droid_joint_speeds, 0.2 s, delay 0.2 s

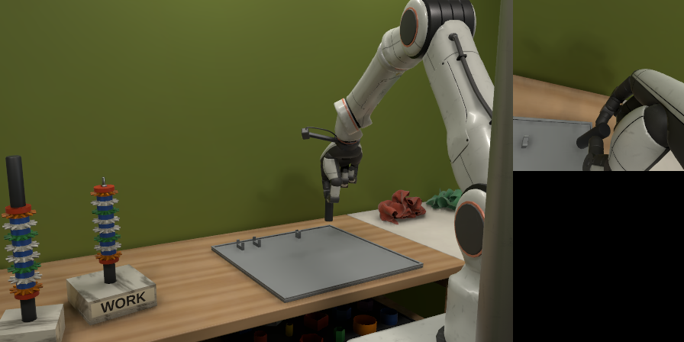R joints 16 33 87 -16 28 10, 773 -189 97, 1 3 -100, 91 -42 0, 7, tips 24 45 154, 26 83 157, 9 64 90, -14 60 80, -31 59 73. Torso joints 460. Base. Camera -384 588 448, 89 -42 -19, -43 -90 -1

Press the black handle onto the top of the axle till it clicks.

[-0.19, -0.17, 0.24, -0.12, -0.07, 0.21, 1.00, 0.000, 0.000, 0.000, 0.000, 0.000, 0.000, 0.000, 0.000, 0.000, 0.000, 0.000, 0.000, 0.000, 0.000, 0.000, 0.000, 0.000, 0.000, 0.00]
